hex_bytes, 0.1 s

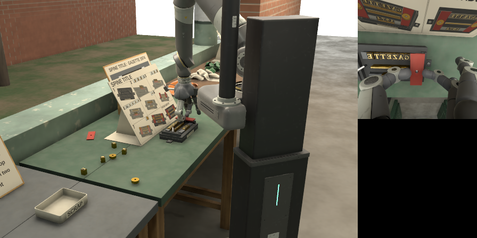R 30 609 1648, 3 100 3, 41 -4 91, 24, tips 0 -26 158, 30 100 174, 0 21 161, -30 100 174. Base. Camera 1462, 0 35 94, 100 0 0

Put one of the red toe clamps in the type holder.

7FF7FB81B800800800F11800800800800800800800800800800800800800800800
